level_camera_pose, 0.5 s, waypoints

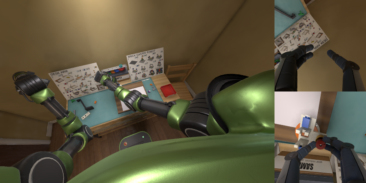R -225 777 483, -2 100 -1, -82 -2 -56, 16, tips 0 -18 145, 12 15 145, -12 16 146. L -616 469 353, -40 75 53, -83 -54 13, 36, tips 0 27 145, 12 -26 146, -12 -26 146. Base. Camera 891, 0 87 50, 100 0 0
R444694371498600499418498444016t500500500i500500500m500500500 L346617338460575553417446513036t500500500i500500500m500500500 B500500500

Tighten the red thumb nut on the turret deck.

R444694371500600500408500461023t500496500i500504500m500504500 Lt500499500
